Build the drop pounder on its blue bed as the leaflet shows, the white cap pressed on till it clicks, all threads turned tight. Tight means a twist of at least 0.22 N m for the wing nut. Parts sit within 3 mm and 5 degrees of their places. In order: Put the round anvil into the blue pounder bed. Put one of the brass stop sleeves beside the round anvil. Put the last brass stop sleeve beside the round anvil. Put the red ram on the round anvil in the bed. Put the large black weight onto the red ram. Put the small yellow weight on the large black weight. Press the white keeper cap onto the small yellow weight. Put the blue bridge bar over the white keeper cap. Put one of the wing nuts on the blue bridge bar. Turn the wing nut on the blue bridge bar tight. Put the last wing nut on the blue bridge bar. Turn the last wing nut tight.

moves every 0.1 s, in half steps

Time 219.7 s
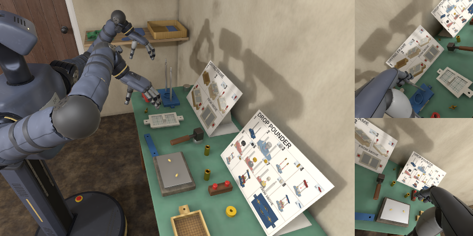C538 R474617427500600500600500498096t515488623i521606624m504606625r487607622l472604602e452573347 L459619542500600500400500502096t515512623i521394624m504394625r487393622l472396602e382629554

hold
hold
Li501500500r500511501l500502501
Li502500500m501500500r500542494l502524507
Li502500500m502500500r502563467l506554496
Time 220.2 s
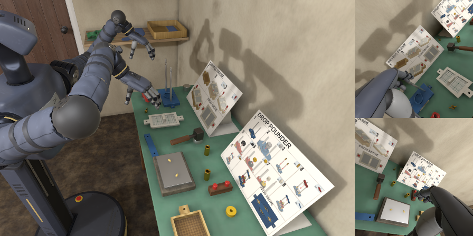C538 R474617427500600500600500498096t515488623i521606624m504606625r487607622l472604602e452573347 L459619542500600500400500502096t515512623i522395624m504394625r487411622l472403606e382629554

Lr503549448l507560468
Ll505537455
Ll501510466
hold
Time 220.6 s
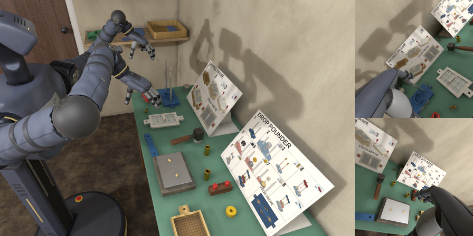C538 R474617427500600500600500498096t515488623i521606624m504606625r487607622l472604602e452573347 L459619541500600500400500502096t515512623i523394624m506394625r490460571l478462564e382629554

Lt500499500i500502501m500501500r500500495l500499494
L511510493501506498500t500491501i500512501m500509500
L527526483503516499500t500488501i500514501m500512500
L540542473503526499500t500486501i501511500m500512500
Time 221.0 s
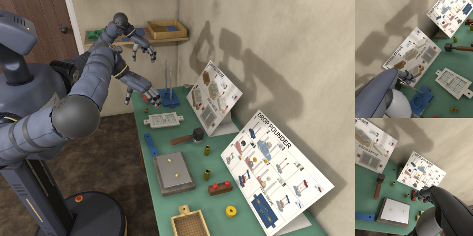C538 R473617427500600500600500498096t515488623i521606624m504606625r487607622l472604602e452573347 L462623539501600501400501510081t515502624i523408626m506404625r490460566l479461560e382629554

L549550469504532498500t500497501i501498500m500501500
L555554468505534496500t500487501i500504501m500506500r500499498l500499499
L554554465505534496500t500496500i500503500m500504500r500499500l500499500
L554554465505534496500t500500499i500502499m500505500
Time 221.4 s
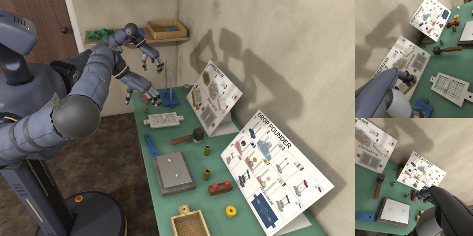C538 R474617427500600500600500498096t515488623i521606624m504606625r487607622l472604602e452573347 L474634532503600504406501534067t515493625i524411626m506410625r490459565l478460559e384627554

L554554465505534496500t500503499i500501499r500500501
L556554466505534496500t500490499i500503500m500506499r500500499l501500499
L556554466503536495500t501476498i499510500m500512498r500500497l501500497
L555554468503536495500t500502500i499500500m501499500r500501500l500501500
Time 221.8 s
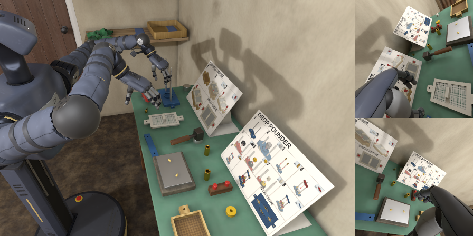C538 R474617427500600500600500498096t515488623i521606624m504606625r487607622l472604602e452573347 L486646525506600506418502558047t515480624i523417625m506419624r490460564l479460558e388614555

L555554468503534495500i500497500r500500501
L555554468505532496500m500493501e564420483
L555554468506534494500e575446478
L556556466503534495500
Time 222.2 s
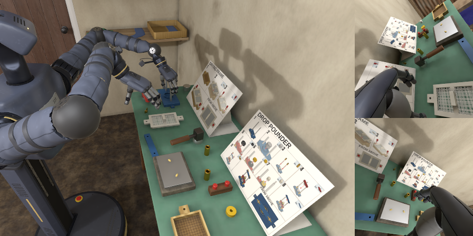C538 R474617427500600500600500498096t515488623i521606624m504606625r487607622l472604602e452573347 L498658518511599508435501576067t515494624i523412626m506412625r490460566l478461559e401596552

L556554466503534495500
L552550469503532495500
L543542472503528495500
L529528480502518497500
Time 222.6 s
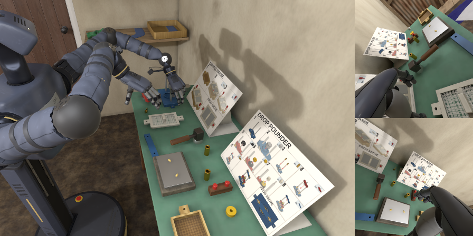C538 R474617427500600500600500498096t515488623i521606624m504606625r487607622l472604602e452573347 L508668512515599508453500588067t515494624i523412626m506411625r490460566l478461559e418594545

L512510491501508498500
L501500498
hold
hold
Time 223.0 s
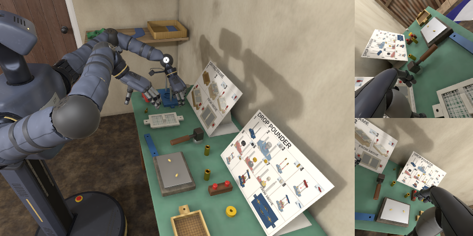C538 R473617427500600500600500498096t515488623i521606624m504606625r487607622l472604602e452573347 L509668511515599508455500589068t515494624i523412626m506411625r490460566l478461559e420595544

hold
B500500501
B500500506
B500500514
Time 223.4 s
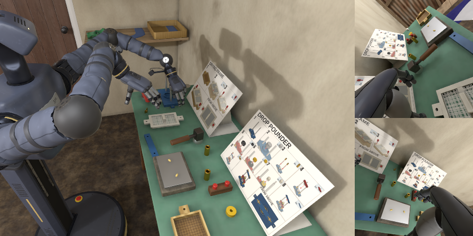C538 R474617428500600500600500499096t515488623i521606624m504606625r487607622l472604602e452573347 L508668513515599508454500589068t515494624i523412626m506411625r490460566l478461559e419595545

B500500525
L498500503 B500500535
R498500503 B500500544
B500500552
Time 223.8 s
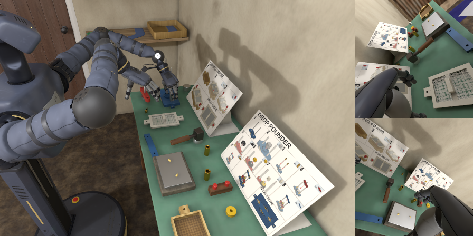C538 R472617441500600500599500510096t515488623i521606624m504606625r487607622l472604602e459573356 L496668528514599510444500583068t515494624i523412626m506411625r490460566l478461559e407595550

L499500502 B500500559
B500500566
R499498502 L497500501 B500500571
B500500576
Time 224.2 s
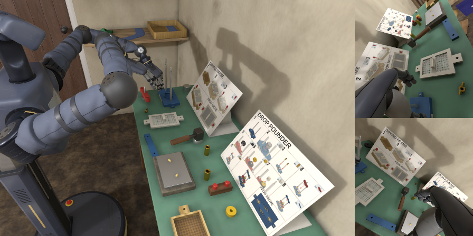C538 R465617462500600500595500530096t515488623i521606624m504606625r487607622l472604602e468573375 L471668553512599512429500570068t515494624i523412626m506411625r490460566l478461559e380595555

B500500579
B500500581
B500500582
B500500581
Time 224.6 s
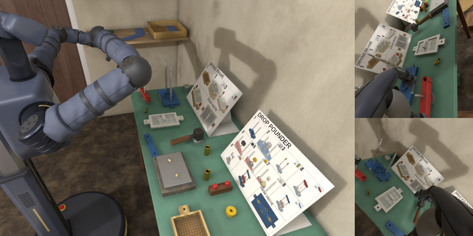C538 R451617485500600500585500552096t515488623i521606624m504606625r487607622l472604602e475573402 L435668574509599515414500551068t515494624i523412626m506411625r490460566l478461559e347595555

B500500580
B500500577
B500500573
B500500567
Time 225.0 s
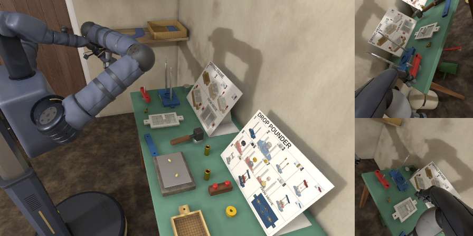C538 R435617501500600500573500568096t515488623i521606624m504606625r487607622l472604602e476573428 L402668586506599516405500533068t515494624i523412626m506411625r490460566l478461559e315595548

B500500561
B500500554
B500500547
L503498499 B500500538
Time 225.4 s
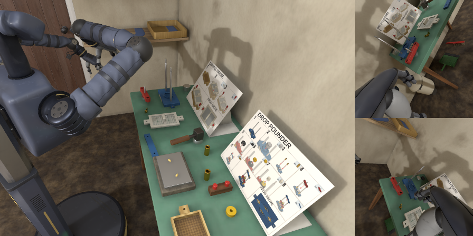C538 R419617512500600500560500580096t515488623i521606624m504606625r487607622l472604602e472573446 L371668590503599517401500515068t515494624i523412626m506411625r490460566l478461559e294595538

R504500498 B500500528
B500500518
L504500500 B500500508
L506500499 B504500502
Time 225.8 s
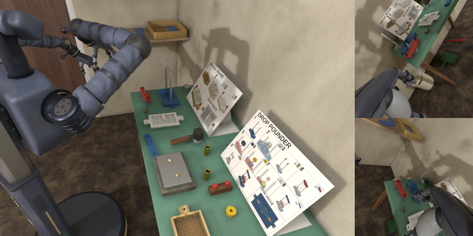C538 R415617515500600500556500583096t515488623i521606624m504606625r487607622l472604602e471573452 L364668590502599517401500510068t515494624i523412626m506411625r490460566l478461559e287595533

B514500499
B525500499
B536500499
B546500499
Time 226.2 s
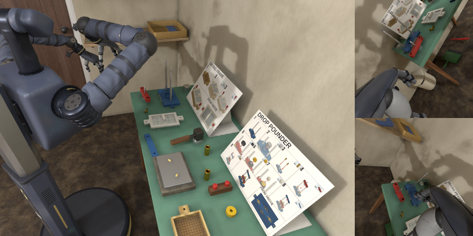C538 R422617524500600500556500583096t515488623i521606624m504606625r487607622l472604602e476573460 L371668599502598517401500511068t515494624i523412626m506411625r490460566l478461559e293595542

B554500500
B560500500
B564500500
B567500499
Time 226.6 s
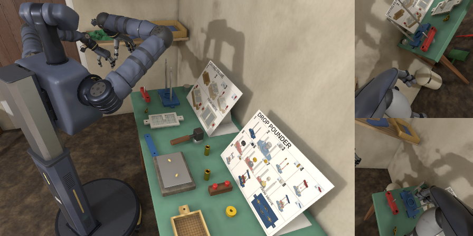C538 R437617546500600500556500583096t515488623i521606624m504606625r487607622l472604602e490573481 L386668621502598517401500511068t515494624i523412626m506411625r490460566l478461559e307595562

B567500499
B565500499
B560500500
B554500500
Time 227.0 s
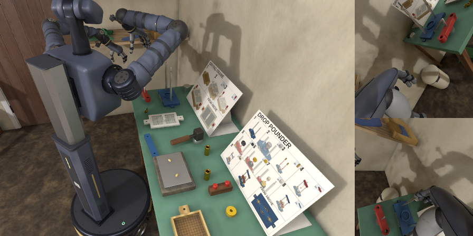C538 R451617567500600499556500583096t515488623i521606624m504606625r487607622l472604602e506573504 L400669642502599517401500511068t515494624i523412626m506411625r490460566l478461559e323595585

B546500500
B537500500
B526500500
B514500500
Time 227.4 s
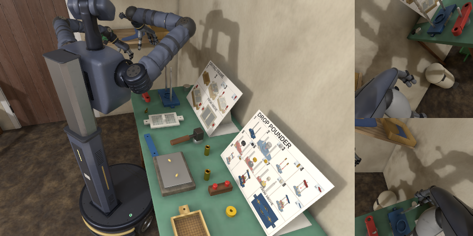C538 R461617581500600499556501583096t515488623i521606624m504606625r487607622l472604602e515573517 L410669656501599517401500511068t515494624i523412626m506411625r490460566l478461559e332595599

B505500498
B500500490
B499500478
R504500498 B499500465
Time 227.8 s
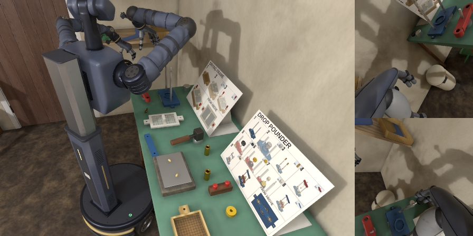C538 R464617578500600500560500580096t515488623i521606624m504606625r487607622l472604602e517573515 L416668655503598517401500515068t515494624i523412626m506411625r490460566l478461559e336595602

L508500502 B500500453
B500500443
R504500498 L504498498 B500500436
B500500430
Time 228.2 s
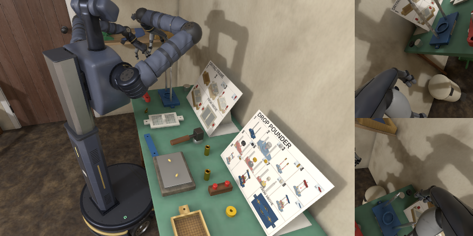C538 R481617567500600500573500569096t515488623i521606624m504606625r487607622l472604602e521573497 L447668652505599516405500532068t515494624i523412626m506411625r490460566l478461559e357595612

B500500425
B500500422
L503500499 B500500422
B500500424
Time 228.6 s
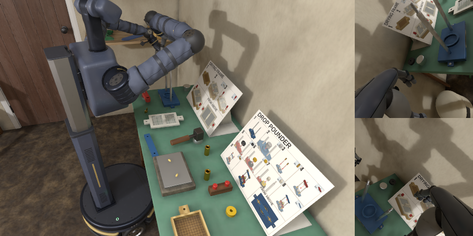C538 R496617551500600500585500553096t515488623i521606624m504606625r487607622l472604602e521573471 L481668640508599515414500550068t515494624i523412626m506411625r490460566l478461559e388595621

B500500428
B500500434
L497500501 B500500442
B500500451
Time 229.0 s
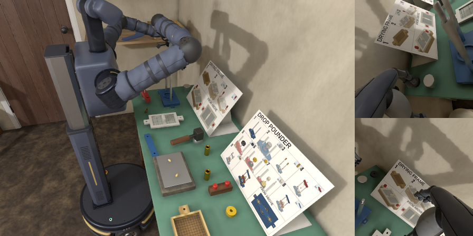C538 R509617530500600500594500533096t515488623i521606624m504606625r487607622l472604602e517573449 L513668621511599513427500568068t515494624i523412626m506411625r490460566l478461559e416595622

L496500502 B500500461
B500500473
R496500502 B500500486
L496500502
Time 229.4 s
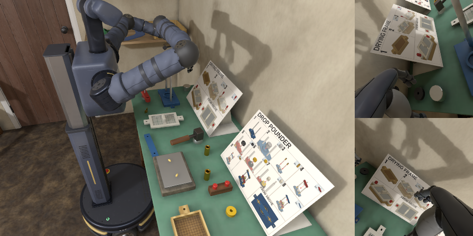C538 R511617523500600500597500526096t515488623i521606624m504606625r487607622l472604602e513573440 L522668614512599512432500573068t515494624i523412626m506411625r490460566l478461559e428595621

R498500503
hold
hold
hold
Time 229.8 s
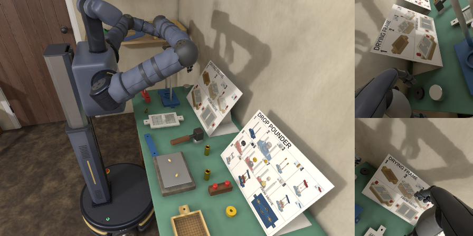C538 R511617524500600500596500526096t515488623i521606624m504606625r487607622l472604602e513573440 L522668614512599512431500573068t515494624i523412626m506411625r490460566l478461559e427595621

L501470498500498500500
L501444498500492500500
L504446493500480500500
L510466487500470500500
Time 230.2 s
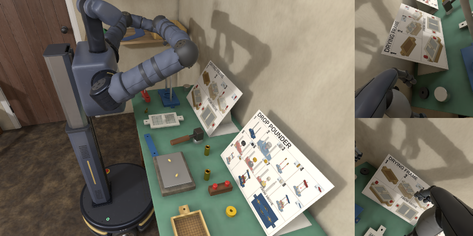C538 R511617524500600500596500526096t515488623i521606624m504606625r487607622l472604602e513573440 L522659613511599513424500565068t515494624i523412626m506411625r490460566l478461559e425591621

L514484485500464500500
L513498487500462500500
L513516487500462500500
L513534487500462500500
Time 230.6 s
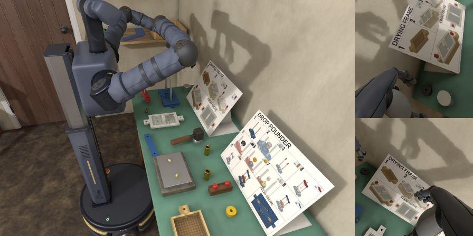C538 R511617524500600500596500526096t515488623i521606624m504606625r487607622l472604602e513573440 L525661611507599515409500542068t515494624i523412626m506411625r490460566l478461559e427583618

L511564490500468500500
L507590493500476500500e572474467
L503608495500486500500
L503610499
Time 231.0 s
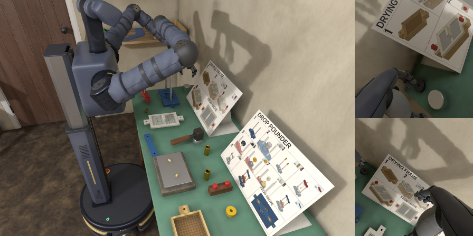C538 R511617523500600500596500526096t515488623i521606624m504606625r487607622l472604602e513573440 L526677609505599516404500528068t515494624i523412626m506411625r490460566l478461559e440579612

L500596500
L498574499
L498540499
hold
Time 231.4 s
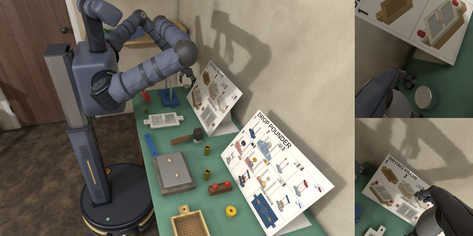C538 R511617524500600500596500526096t515488623i521606624m504606625r487607622l472604602e513573440 L526693609505599516404500528068t515494624i523412626m506411625r490460566l478461559e449586611

hold
hold
hold
hold
L503516499
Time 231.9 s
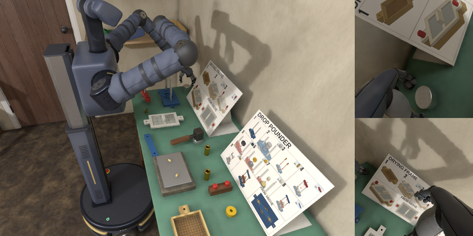C538 R511617524500600500596500526096t515488623i521606624m504606625r487607622l472604602e513573440 L526693609505599516404500528068t515494624i523412626m506411625r490460566l478461559e449586611

L504530498502500501500t500495500i500503500m500504500
L503538499i500504500m500505500
L503534499t500495500i500504500m500505500
L500520500t500496500i500504500m500505500
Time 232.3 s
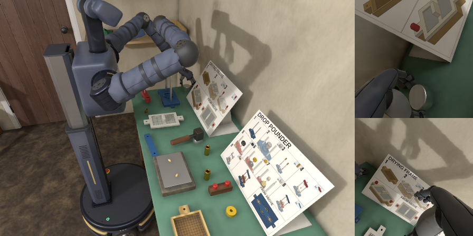C538 R511617524500600500596500526096t515488623i521606624m504606625r487607622l472604602e513573440 L527700609504598517404499528059t515490624i523416626m506416625r490460566l478461559e453590609

L500506500t500496500i500504500m500505500
Lt500496500i500505500m500505500
Lt500496500i500505500m500505500
Lt500501500i500505500m500505500
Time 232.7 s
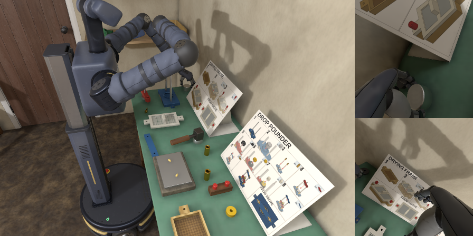C538 R511617524500600500596500526096t515488623i521606624m504606625r487607622l472604602e513573440 L527701609504598517404499528050t515487624i523421626m506422625r490460566l478461559e454590609

Li501500500m500505500
Lm500505500
Lt500495500i500503500m500501500
Lt501486499i499508499m500505498r500500498l501499498
Lt501477496i499511498m500510496r500500497
Lt502476496i499512498m500511497l501499497
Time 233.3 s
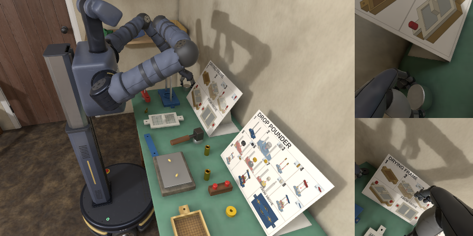C538 R511617524500600500596500526096t515488623i521606624m504606625r487607622l472604602e513573440 L527701609504598517404499528046t515486624i524423625m506426625r490460564l479461558e454590609

Lt502476496i499513498m500512497r500500497
Lr500500497l500500498
Lt502476495r500500497l500500498
Lr500500497l500500498
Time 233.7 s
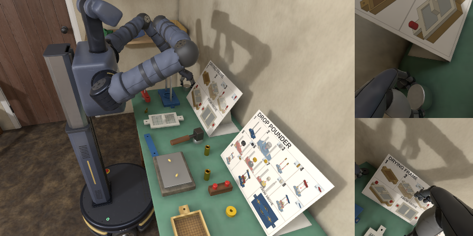C538 R511617524500600500596500526096t515488623i521606624m504606625r487607622l472604602e513573440 L527701609504598517404499528045t515485625i525423625m506426625r490460561l479460555e454590609

hold
L498496499r500499497l500499498
L498480499
L501456498
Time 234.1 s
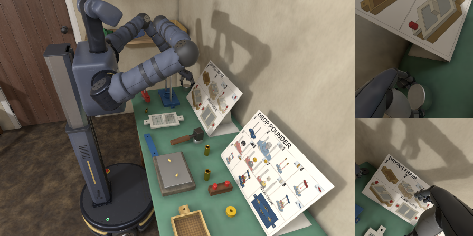C538 R511617524500600500596500526096t515488623i521606624m504606625r487607622l472604602e513573440 L527700609504598517404499528045t515485624i525423626m506426625r491459557l479459552e453589609

L507424493501498498500i498514497r499499499l500499498
L511398486501496498500
L520388475500494500500
L526390469500494500500t501476495r500499499
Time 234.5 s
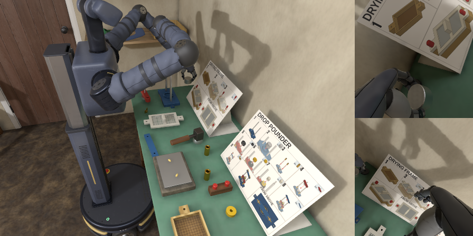C538 R511617524500600500596500526096t515488623i521606624m504606625r487607622l472604602e513573440 L529682607504598517403500525045t515485624i524423625m506427625r490458556l478458551e449576606

L530392467500494500500
L525396464500492500500
L506402452500490500500e480440464
L485414439500490500500e467446473
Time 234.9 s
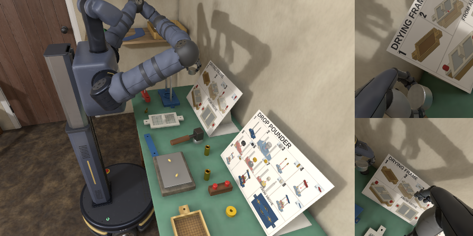C538 R512617524500600500596500526096t515488623i521606624m504606625r487607622l472604602e513573440 L534661598503598517402500519045t515485624i524423625m506427625r490457556l478458551e446563598

L464442436500492500500e463458484
L450472439500494500500e462472493
L438500441499492502500e459496517
L431516444499492502500e451534552
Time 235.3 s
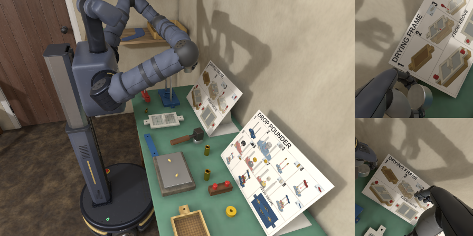C538 R511617524500600500596500526096t515488623i521606624m504606625r487607622l472604602e513573440 L524654585502598518401499514045t515485624i524423625m506427625r490457556l478458551e438557597

L427538455498492499500e454572575
L425560466498492499500e463580571
L431576479500492500500
L440586491500492500500e497570540
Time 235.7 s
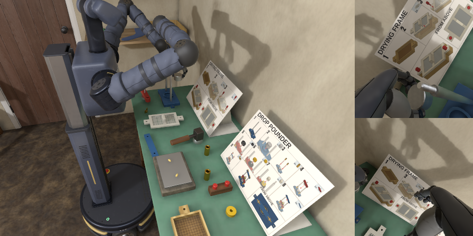C538 R511617524500600500596500526096t515488623i521606624m504606625r487607622l472604602e513573440 L508666578501598518400500508045t515485624i524423625m506427625r490457556l478458551e430572612

L444590496500494500500e498572534
L443590498499494502500e495576532
L450576497499494502500e497568524
L462556500500496500500e498552515
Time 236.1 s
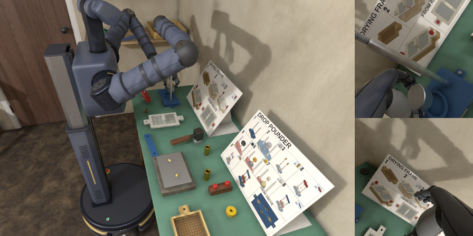C538 R511617524500600500596500526096t515488623i521606624m504606625r487607622l472604602e513573440 L497685578500598517400499502045t515485624i524423625m506427625r490457556l478458551e430588619

L479528499e499528506
Le499510502
L499496497
hold
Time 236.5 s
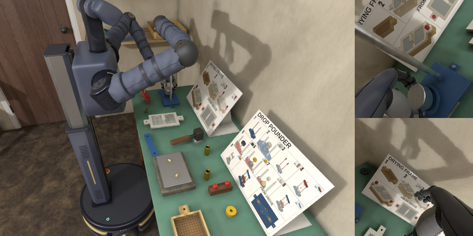C538 R511617524500600500596500526096t515488623i521606624m504606625r487607622l472604602e513573440 L494689578500598518400500502045t515485624i524423625m506427625r490457556l478458551e429592620

L498498499
L501510498
L501522498499498497500e518510497
L499526497e521510496
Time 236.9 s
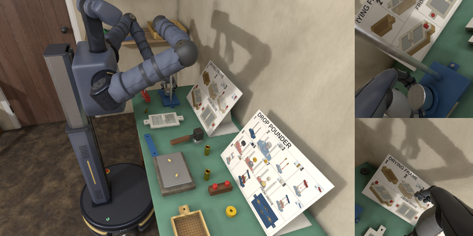C538 R511617524500600500596500526096t515488623i521606624m504606625r487607622l472604602e513573440 L494692578500598517400500501045t515485624i524423625m506427625r490457556l478458551e431593620

L499522497e522506495
L499510497e515502495
hold
hold
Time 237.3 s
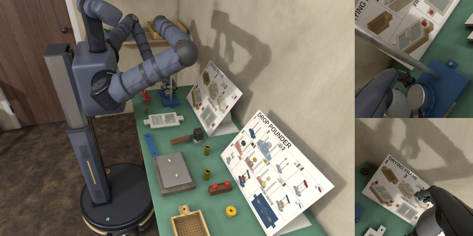C538 R511617524500600500596500526096t515488623i521606624m504606625r487607622l472604602e513573440 L494696578501598517400501501045t514485624i524424625m506427625r490457556l478458551e434594619

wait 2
Ri501500500r500492501l500499501 L498498499
Ri502500500m501500500r500462496l502480507
Rm502500500r502438471l505448498
Ri502500500m502500500r502448450l507439471
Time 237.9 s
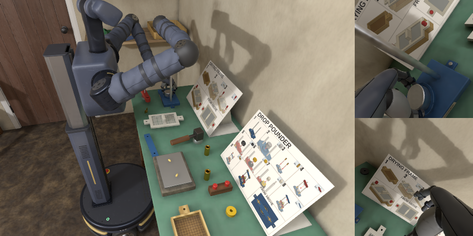C538 R511617524500600500596500526096t515488623i523605624m505606625r487579621l473590608e513573440 L494696578501598517400501501045t514485624i524424625m506427625r490457556l478458551e434594619

Rr503476452l505461452
Rl502488465
Rl500500484
hold
